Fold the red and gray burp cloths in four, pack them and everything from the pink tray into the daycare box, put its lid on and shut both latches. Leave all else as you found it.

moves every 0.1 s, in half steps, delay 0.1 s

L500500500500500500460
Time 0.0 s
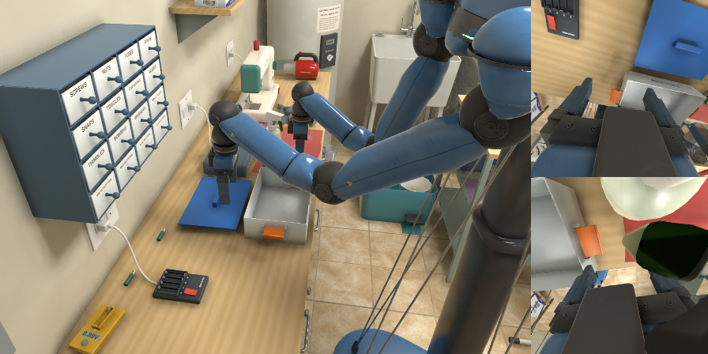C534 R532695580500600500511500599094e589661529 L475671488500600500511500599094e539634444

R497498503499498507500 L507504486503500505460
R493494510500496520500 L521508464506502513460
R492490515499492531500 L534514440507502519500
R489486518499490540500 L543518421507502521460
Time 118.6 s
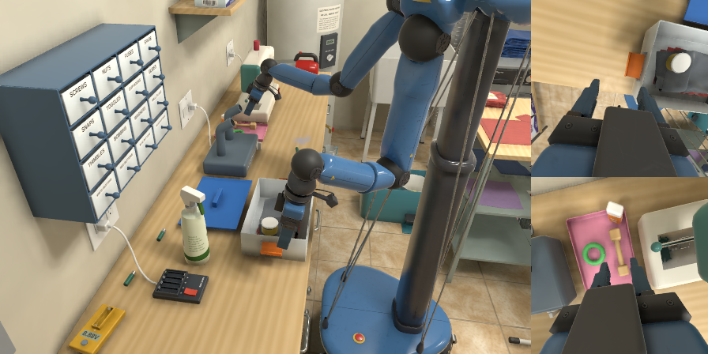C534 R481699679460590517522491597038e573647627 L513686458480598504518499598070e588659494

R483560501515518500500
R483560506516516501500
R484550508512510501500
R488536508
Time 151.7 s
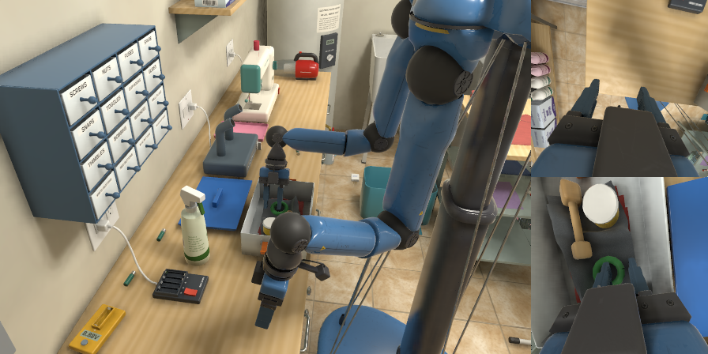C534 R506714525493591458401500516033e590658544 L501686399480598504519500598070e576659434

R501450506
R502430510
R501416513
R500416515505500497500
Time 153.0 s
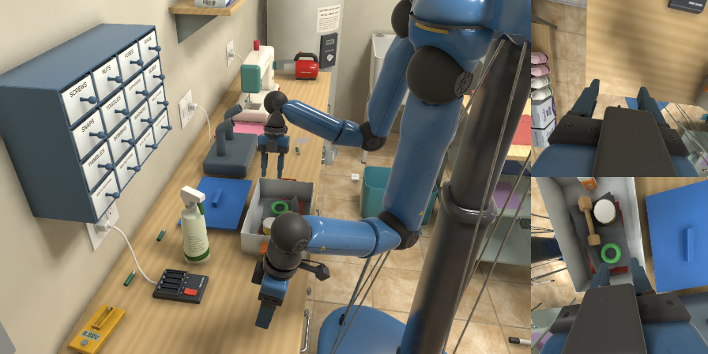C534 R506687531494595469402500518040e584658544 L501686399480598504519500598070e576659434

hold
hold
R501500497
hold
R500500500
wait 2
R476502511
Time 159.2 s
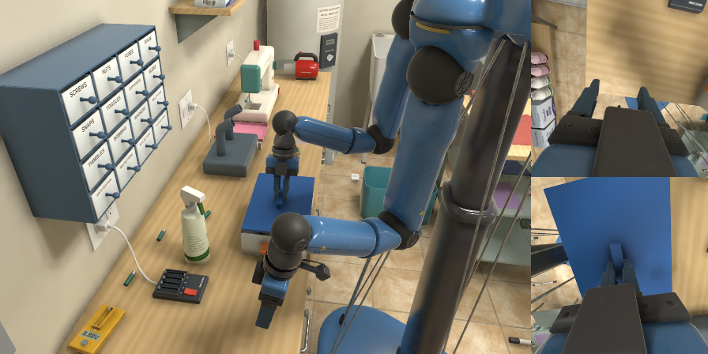C534 R512693508496596474401500517015e590658541 L501686399480598504519500598070e576659434

hold
hold
R500498500
R499500498499500503500
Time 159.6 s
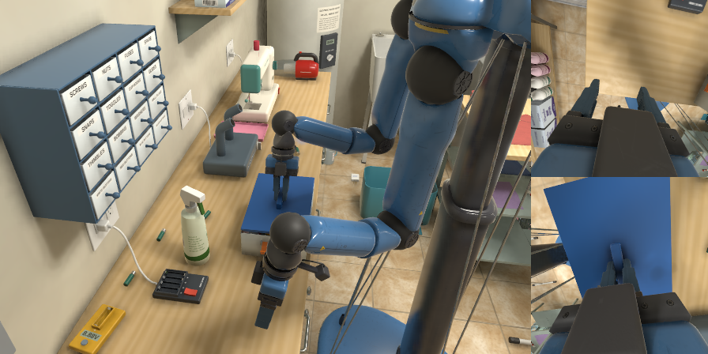C534 R512693508496596474401500517015e590658541 L501686399480598504519500598070e576659434

R498504496498502505500
R498506496498502505500
R499508498
R503510501
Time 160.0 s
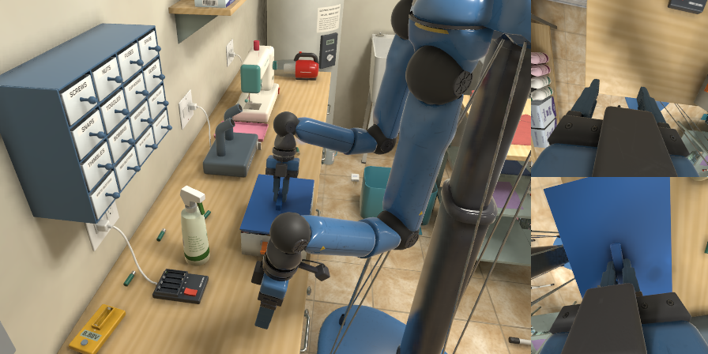C534 R512694508493596473402498517015e591658541 L501686399480598504519500598070e576659434

R505508502
R506506504
R505504506
R508504507
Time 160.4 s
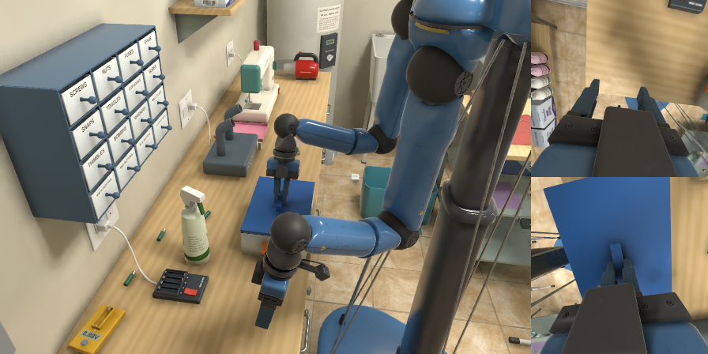C534 R512695508493595471402498518015e592659541 L501686399480598504519500598070e576659434

R508504507
R507506506
R503506503504498500500
R502504499501498497500
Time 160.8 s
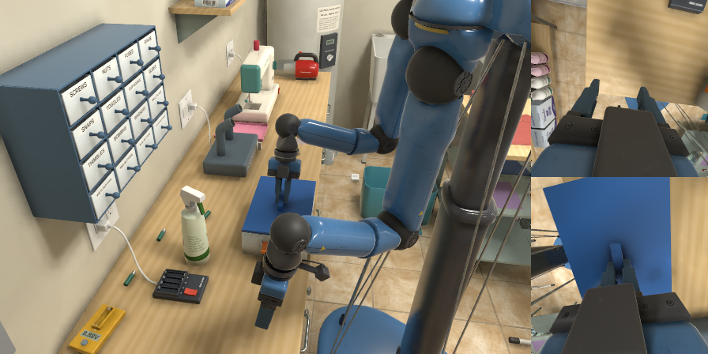C534 R513696509493596473402498518015e593659542 L501686399480598504519500598070e576659434

R502502499501500497500
R500504500501500497500
hold
hold
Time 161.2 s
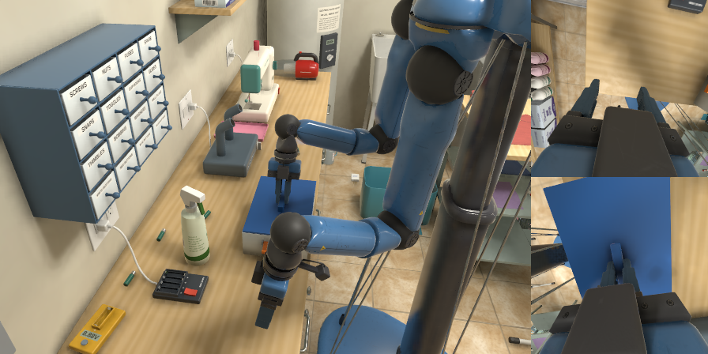C534 R513696509494596473402499517015e593659542 L501686399480598504519500598070e576659434

hold
R500502500501500497525
R500498500
L500498500497500497500
L500496500492500497500
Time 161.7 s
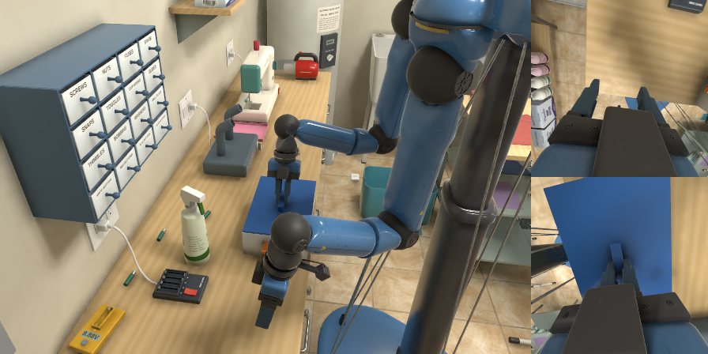C534 R513696509495596473402499517015e592659541 L501686399480598504519500598070e576659434

L500498500492500497500
R503494503 L502500504491500495510
R505472511 L508504516491500500500
R505454526498506501540 L515510533491500504500
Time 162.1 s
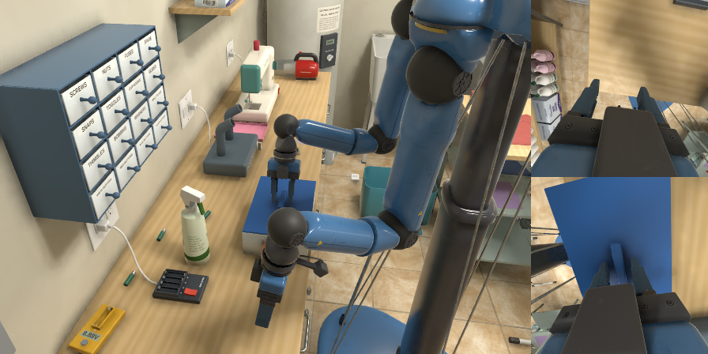C534 R513696509495596474401500517040e592659541 L501686399482598499519504598070e576659435

R514462553495530504500 L523514549491500509500
R523480578494552505500 L527514563491500513500
R528488593492562506500 L529514568490500516500
R529492597493566508500 L528514566490500516500
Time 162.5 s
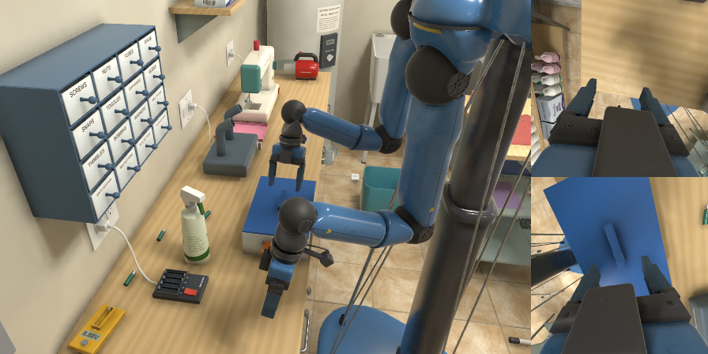C534 R516688520487595473407499538080e599659543 L505689409477597491518514597080e590658440

R529494595493566508500 L529514564497500517500
R528496593493564508500 L527516563502500519500
R531502587492564506500 L524516562507500521500
R537510580493566508500 L527516563512502521500
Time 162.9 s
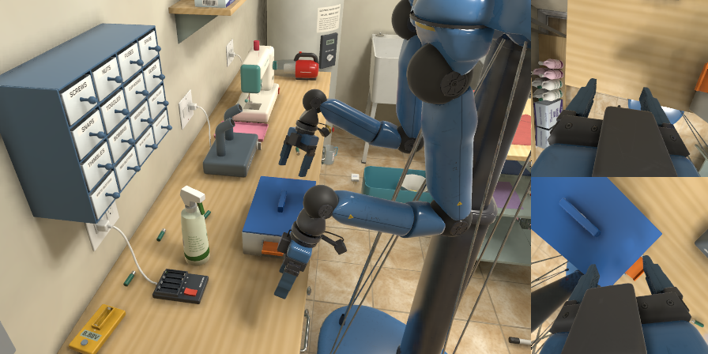C534 R523686542469592477437498578080e615658540 L511692424464592487516520597080e610654440

R541518569499566512500 L528514564515502522500
R546526556505564515500 L528514564515500522500
R550532545508562518500 L529514564516500519500
R553536537511560519500 L529514562517500517500
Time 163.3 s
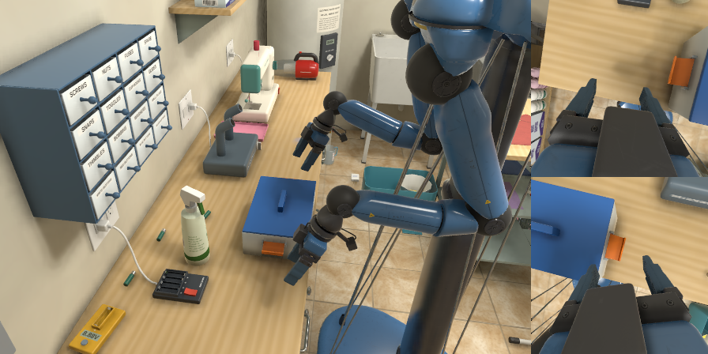C534 R531690557454588494482497598080e631652530 L517695438450586495513514598080e626647432

R545532525508550516500 L521512550518500511500
R534524515503534512500 L512510536519500507500
R518514509503518505500 L505506520
R504506505501506502500 L502502508504500500500
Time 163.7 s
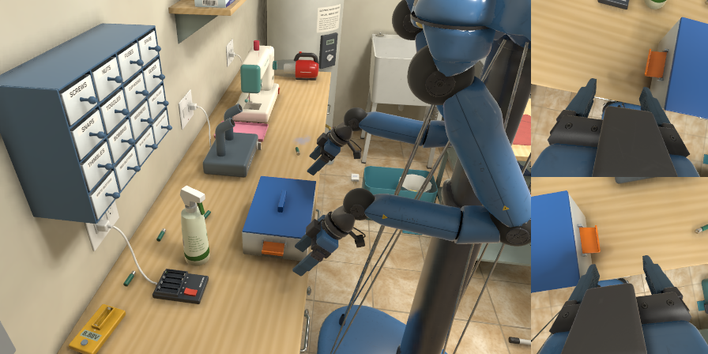C534 R541696563446582517519493598080e648643526 L522698449442581506512502599080e631642419

hold
hold
hold
hold
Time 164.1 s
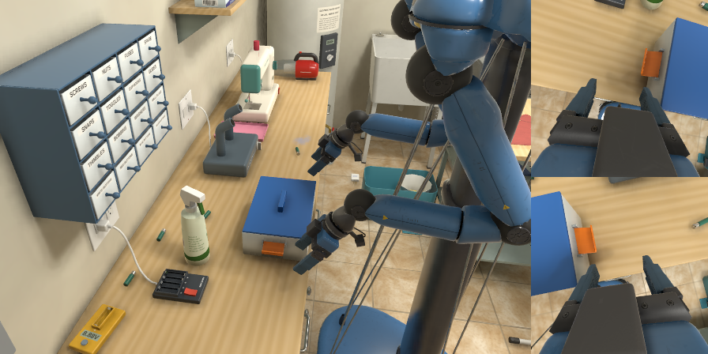C534 R542697563445582518522493597080e649643526 L522698450442581507512500599080e631641419

L501500497
L501500497
hold
hold
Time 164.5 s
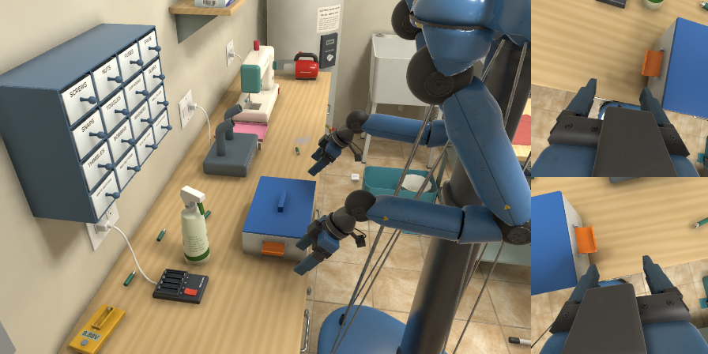C534 R542697563445582518522493597080e649643526 L522698450442581507512500599080e632641420

R496518500498500501500 L495518503
R488540499495500503500 L490536507
R479554499491502504500 L483552510498500501500
R475560498491502504500 L475560512
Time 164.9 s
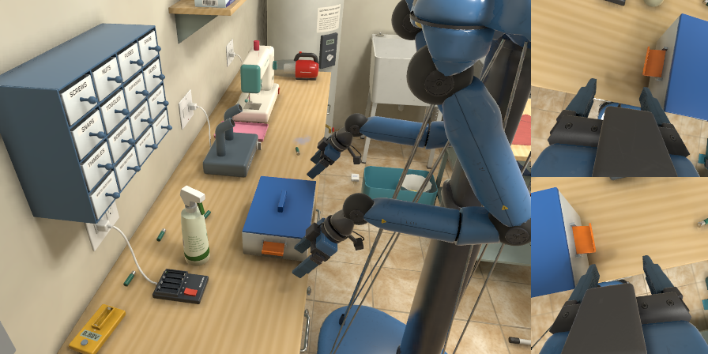C534 R541702563445582517522495597080e647644526 L521702450441581507512500599080e630643420

R469552499495500503500 L470550512
R466540503 L467536511
R464530503 L465528510
R464522503 L467520509
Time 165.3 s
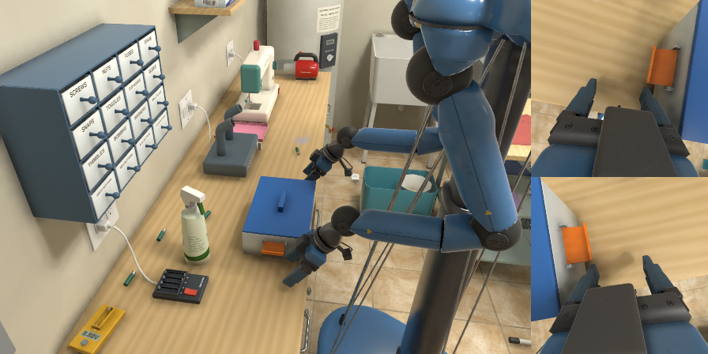C534 R534713563443581514522499597080e641648528 L515713453441581507512501599080e622647422

R475502503 L477500506
R486482502 L486480502
R493472499 L490472502
R492470497 L494472505
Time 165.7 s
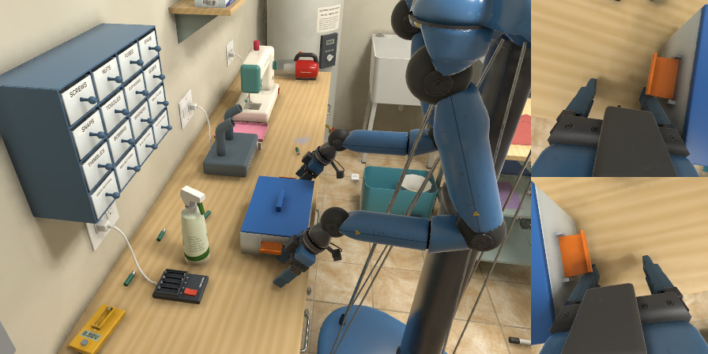C534 R528715564443581514522499597080e636651531 L510715454441581507512501599080e618650424

R493472494 L495472509
R492474493 L495474509
R491478491 L496478511
R492480488 L498480514
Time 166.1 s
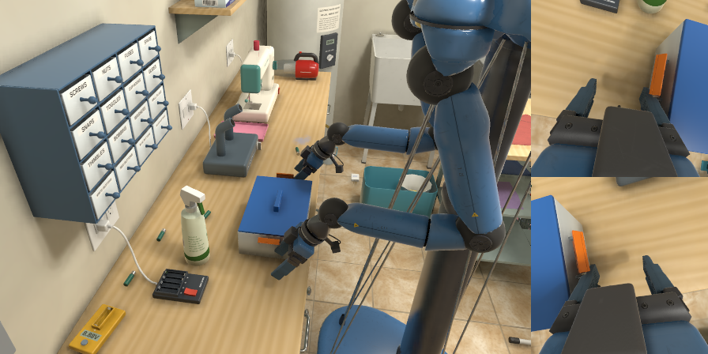C534 R527708563443581514522499597080e636651533 L508708456441581506512501599080e617651423

R495484489 L499484512
R497488493 L499488507
R498494496
hold
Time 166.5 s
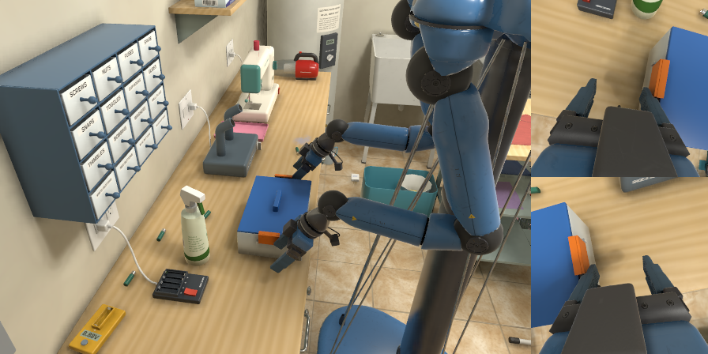C534 R525705561443581514522499597080e637651535 L508704458441581506512501599080e615651422

hold
R510490508498500501500 L507494490
R517474517499496503514 L517486479
R500438513500484509500 L535474471502500499500
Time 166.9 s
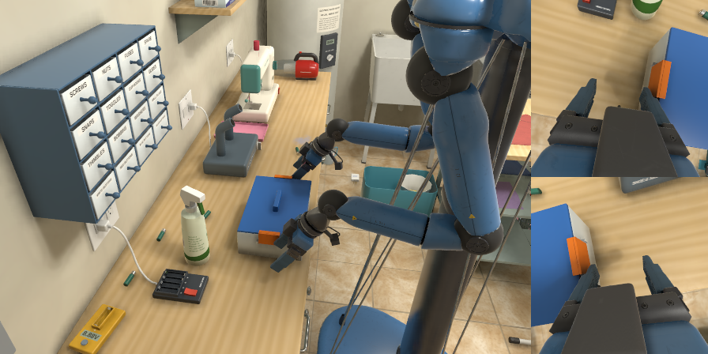C534 R526704561443581513522500597080e637651534 L508704457441581507512501599080e616651422

R477406502500470515500 L549466468
R451406474501462517500 L547468474
R430426444500460515500 L536474483
R421458420499462512500 L518486492
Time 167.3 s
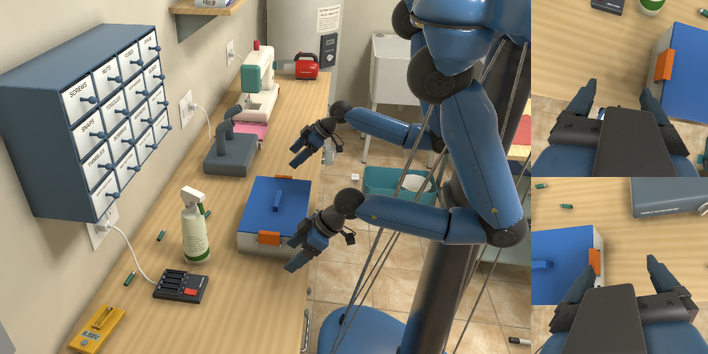C534 R522687560434575501503501600094e633651529 L517697451442581507512500599080e627645422

R419482405497464508500 L504496498
R418492399494466507500
R419492396494466507500
R421492396497464508500
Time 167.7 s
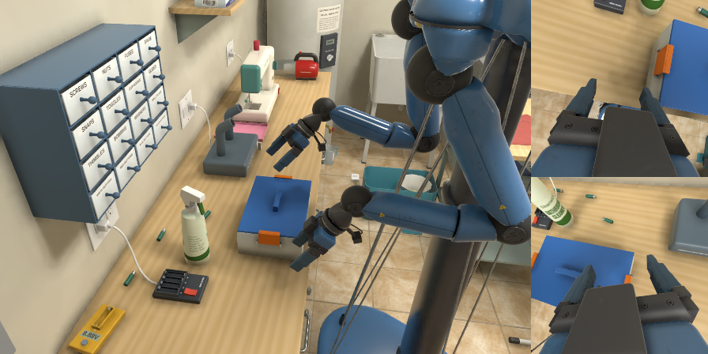C534 R504680541431570481475502597094e622656540 L520695450442581507512500599080e630643421

R423492397497464508500
R423492397494466507500
R422492397494466507500
R422492399495466509500
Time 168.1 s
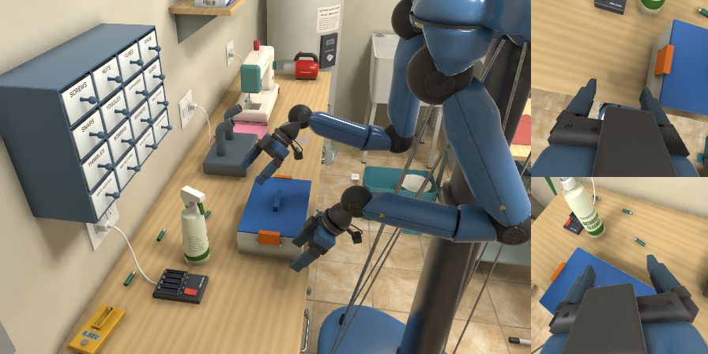C534 R489679521434566464453501588094e602659543 L520695450442581507512500599080e630643421

R422494399497468508500
R423498401498472505500
R425502405497480503500
R437508426498490501500
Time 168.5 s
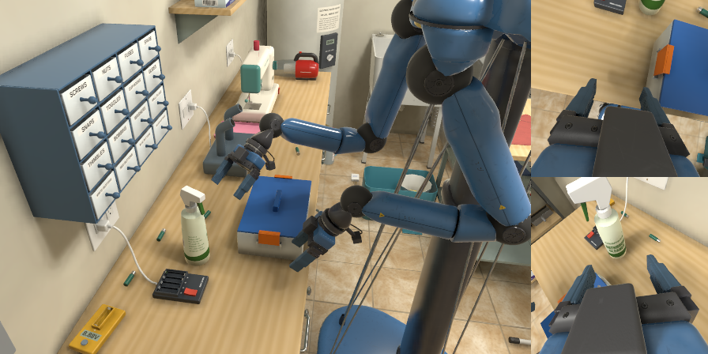C534 R469677496443561445431500572094e580657540 L520695450442581507512500599080e630643421

R455510450
R477506475
hold
R502500499
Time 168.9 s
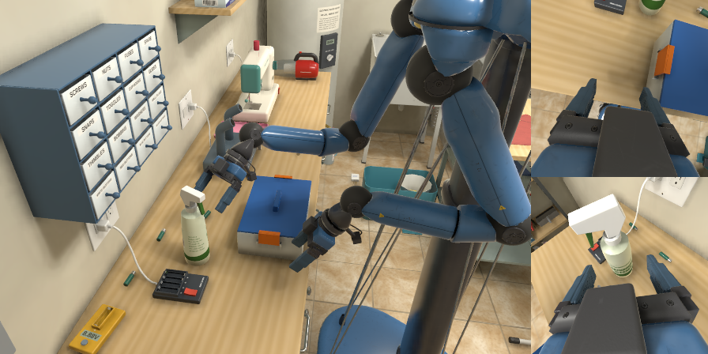C534 R459678484445560442427500569094e568653536 L520696450442581507512500599080e630643421

hold
R498502496
R486516484
R473530471
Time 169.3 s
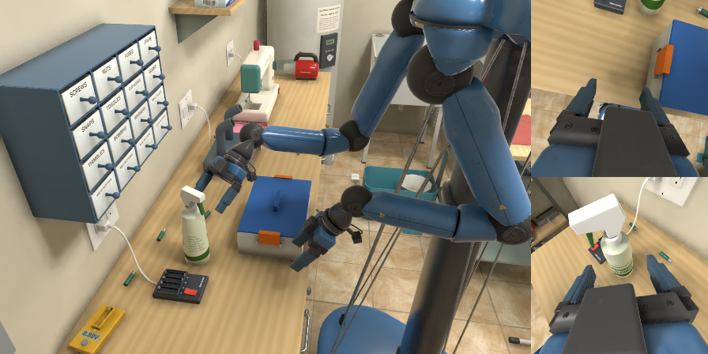C534 R459679484445560442427500569094e568653536 L520695450442581507512500599080e630643421

R464542460
R459546455
R468538464
R478526477501500502500
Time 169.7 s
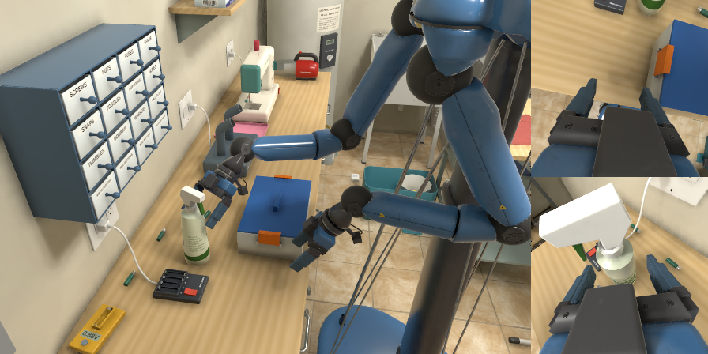C534 R453686477445560442427500569094e560649532 L520695450442581507512500599080e630643421

R487516486
R491510491
hold
hold
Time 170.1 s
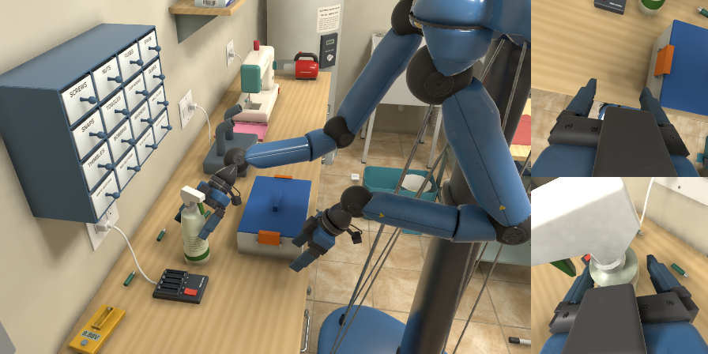C534 R448692472445560442427500569094e556646529 L520695450442581507512500599080e630643421

hold
R500500500500500500460
R500500500500500500460
R500500500500500500460
hold
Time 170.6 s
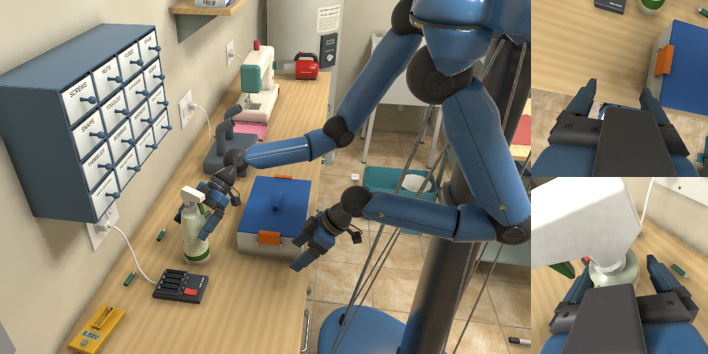C534 R447692471445560442427499569090e555646529 L520696450442581507512500599080e630643421

R500500500500500500460
R500500500500500500460
R500500500500500500490
R500500500499500498490
R500500500499500498490
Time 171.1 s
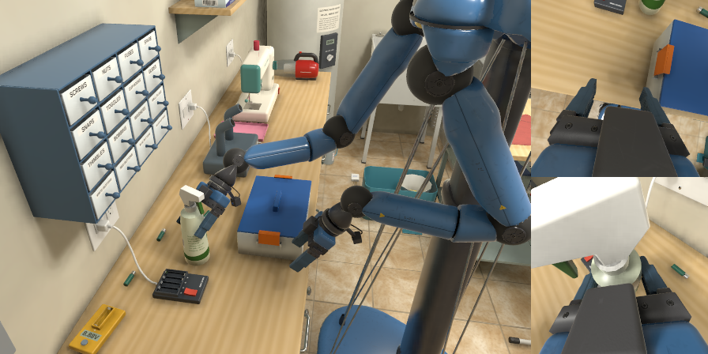C534 R447692471445560442427499569068e555646529 L520695450442581507512500599080e630643421

hold
hold
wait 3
R501474502
R502444504
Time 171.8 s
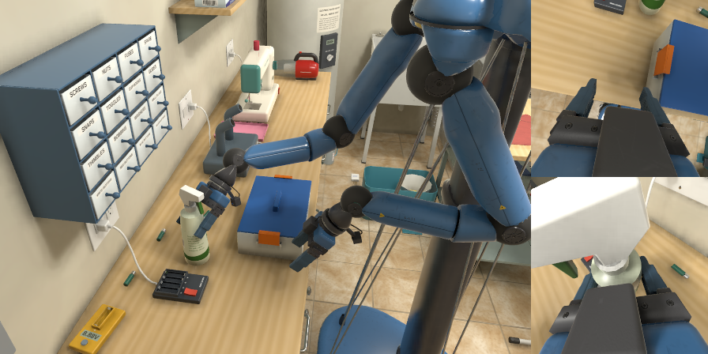C534 R448692471445560442427500569068e555646529 L520696450442581507512500599080e630643421

R500408515
R511392533
R525408563
R536442591
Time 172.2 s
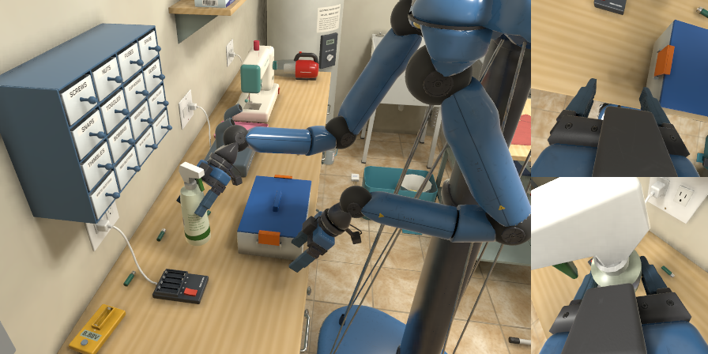C534 R449674477446561442427500569068e558647531 L519696450442581507512500599080e630643421

R541466607
R541474613
R543480612
R544480610
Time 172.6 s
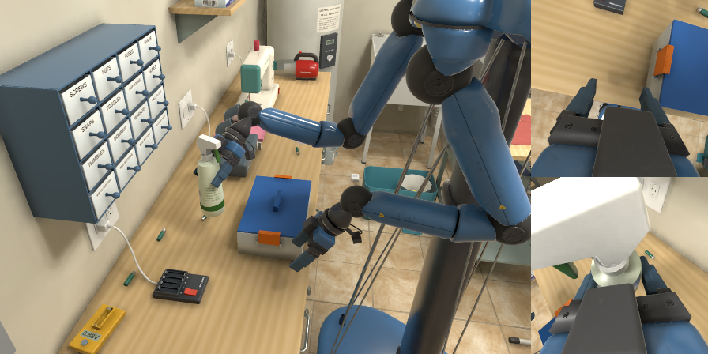C534 R459668501446561442427500569068e567653540 L520696450442581507512500599080e630643421

R544480610
R547482611
R549484610
R550486609498502501500
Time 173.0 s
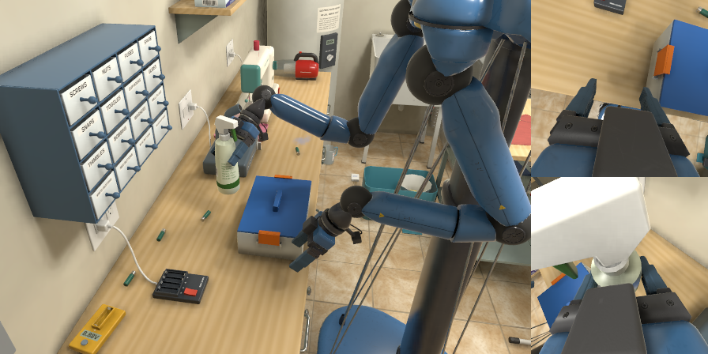C534 R469665525446561442427501569068e575655546 L520696450442581507512500599080e630643421

R551488611498506501500
R553492610501508502500
R556492606501508502500
R560494605501508502500
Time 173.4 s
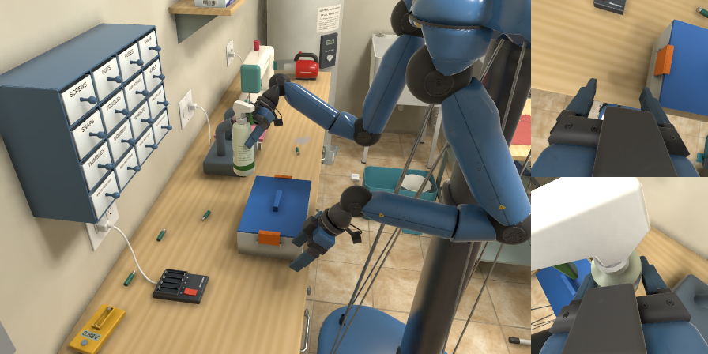C534 R481664549443560444430501572068e582657551 L520696450442581507512500599080e630643421

R560494605501508502500
R558496605500508500500
R558508605500508500500
R555524600501508502500
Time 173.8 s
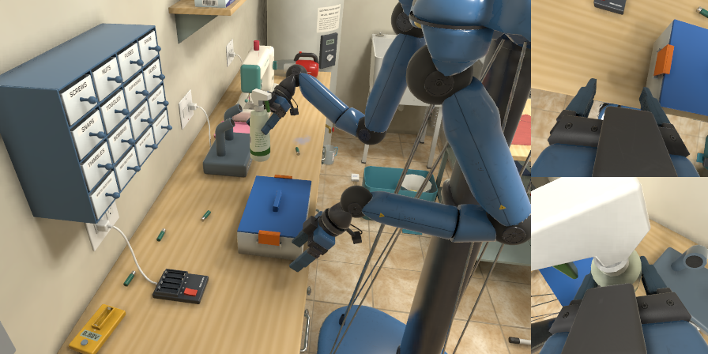C534 R494664572440560448435501576068e586657554 L520695450442581507512500599080e630643421

R544556581
R530582559500502500500
R519586537
R513574523
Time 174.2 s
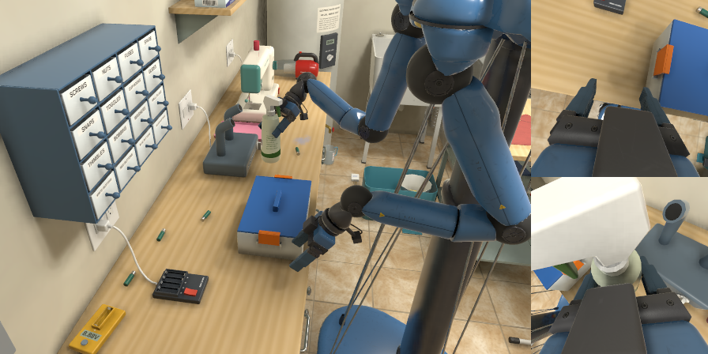C534 R503679589438560449437501578068e589657557 L520695450442581507512500599080e630643421

R507556510
R503536503
R503522501
R500514500500500500526
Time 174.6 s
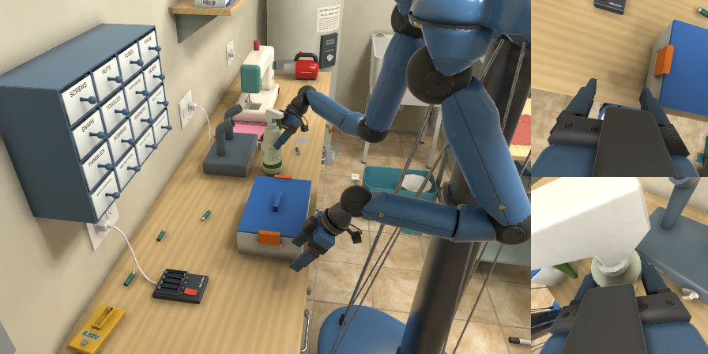C534 R504691591438560450437501578068e589657557 L520696450442581507512500599080e630643421

R500506500
hold
hold
R500502500
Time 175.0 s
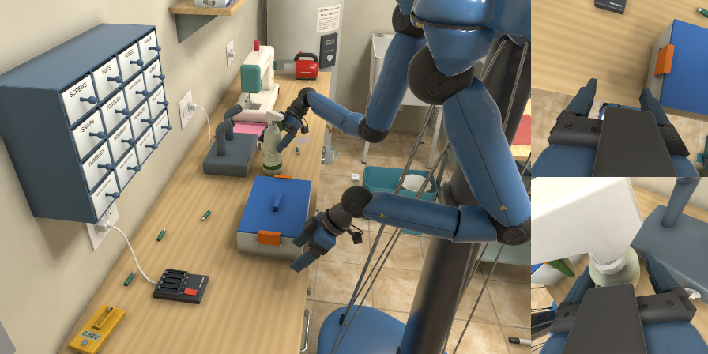C534 R504692591438560450437500578094e589657557 L520696450442581507512500599080e630643421

hold
hold
hold
hold
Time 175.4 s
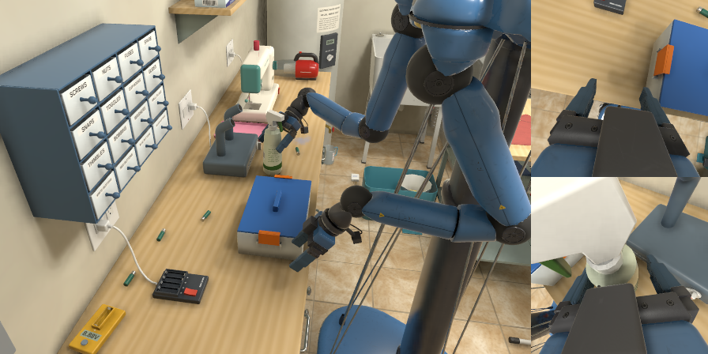C534 R504692591438560450437501578094e589657557 L520696450442581507512500599080e630643421

hold
R512488512
R528472522
R542458533
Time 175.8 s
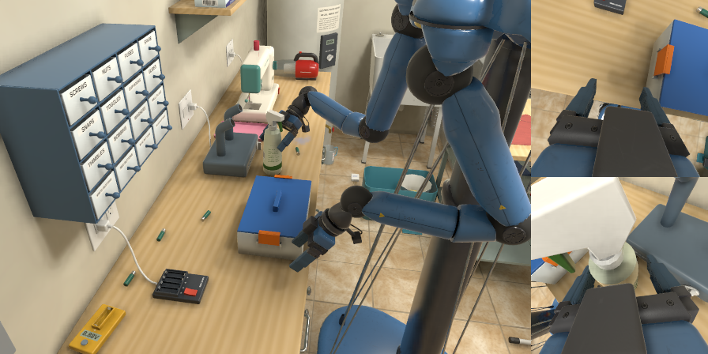C534 R505692591438560450437501578094e589657557 L520696450442581507512500599080e630643421

R551450538501500502500
R552448540
R549450539
R539458532
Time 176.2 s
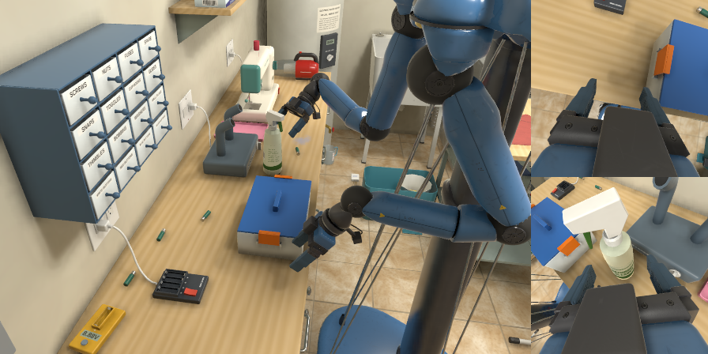C534 R517680601437560450438500578094e591657560 L520695450442581507512500599080e630643421

R528470522
R514486511
R504494505
hold
